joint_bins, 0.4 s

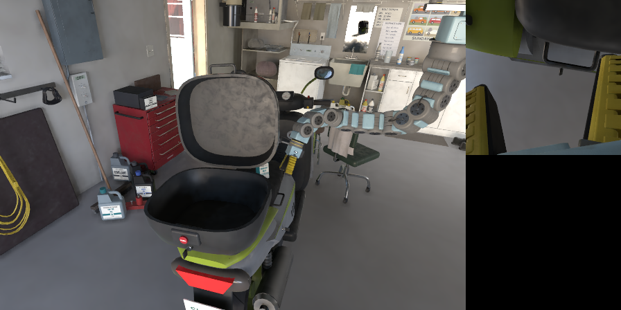R joints -53 8 32 19 73 -27 16, 650 315 960, 17 45 -88, 44 -83 -34, 92. Torso joints 383. Base. Camera 388 1452 1659, 38 -80 -47, -90 -44 2

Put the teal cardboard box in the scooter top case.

175 123 130 134 150 135 73 255 127 128 128 128
